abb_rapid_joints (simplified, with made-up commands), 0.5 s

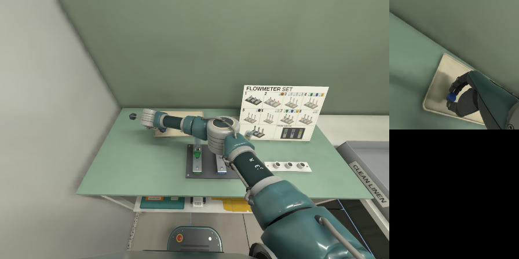R joints 72 -11 -96 54 -141 72 -93, 626 194 889, 1 0 -100, 99 -17 1, 19, tips 15 29 125, 24 63 126, 6 63 126, -9 41 61, -21 39 55. Torso joints 760. Base. Camera 132 1 1477, 64 1 -77, 2 -100 0
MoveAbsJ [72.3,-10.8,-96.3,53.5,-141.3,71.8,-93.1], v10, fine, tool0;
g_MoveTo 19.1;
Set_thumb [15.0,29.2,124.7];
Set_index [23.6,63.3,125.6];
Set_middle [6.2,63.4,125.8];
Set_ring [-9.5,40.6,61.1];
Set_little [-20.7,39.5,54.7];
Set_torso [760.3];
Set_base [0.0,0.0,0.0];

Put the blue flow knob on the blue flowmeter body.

MoveAbsJ [81.0,-9.0,-91.0,63.0,-135.7,89.7,-84.2], v200, fine, tool0;
g_MoveTo 4.7;
Set_thumb [15.7,41.8,122.0];
Set_index [22.9,58.9,124.5];
Set_middle [6.0,56.6,123.5];
Set_ring [-10.0,41.5,56.7];
Set_little [-21.1,40.3,52.0];
Set_base [0.2,0.0,0.0];
